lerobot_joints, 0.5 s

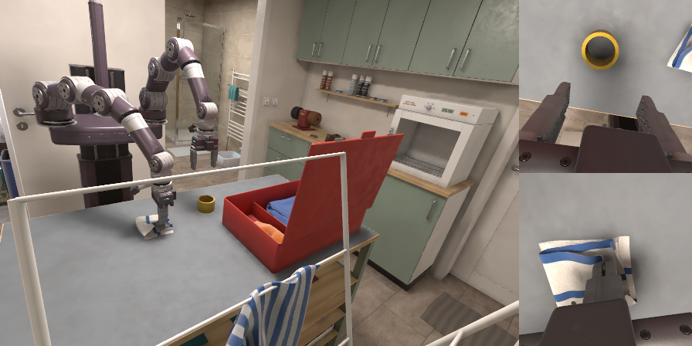R joints -28 74 9 51 0 45 -61, 539 65 887, 2 1 -100, 100 -2 2, 2. L joints 10 29 17 97 0 37 -10, 458 262 1045, -1 -1 -100, 1 -100 1, 80. Torso joints 819. Base. Camera 1373 -227 1462, -70 61 -38, 61 78 13
{"right_j1.pos": -27.9, "right_j2.pos": 73.5, "right_j3.pos": 9.2, "right_j4.pos": 50.8, "right_j5.pos": 0.2, "right_j6.pos": 44.9, "right_j7.pos": -60.9, "right_grip.pos": 3, "left_j1.pos": 10.5, "left_j2.pos": 28.7, "left_j3.pos": 17.3, "left_j4.pos": 97.4, "left_j5.pos": 0.3, "left_j6.pos": 37.0, "left_j7.pos": -10.4, "left_grip.pos": 85, "t1.pos": 818.8, "forward.pos": 0.0, "left.pos": 0.0, "turn_left.pos": 0.0}

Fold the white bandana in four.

{"right_j1.pos": -27.8, "right_j2.pos": 78.1, "right_j3.pos": 7.0, "right_j4.pos": 46.0, "right_j5.pos": 1.0, "right_j6.pos": 46.9, "right_j7.pos": -62.8, "right_grip.pos": 6, "left_j1.pos": 10.5, "left_j2.pos": 28.7, "left_j3.pos": 17.3, "left_j4.pos": 97.4, "left_j5.pos": 0.3, "left_j6.pos": 37.0, "left_j7.pos": -10.4, "left_grip.pos": 85, "t1.pos": 818.8, "forward.pos": 0.0, "left.pos": 0.1, "turn_left.pos": 0.0}
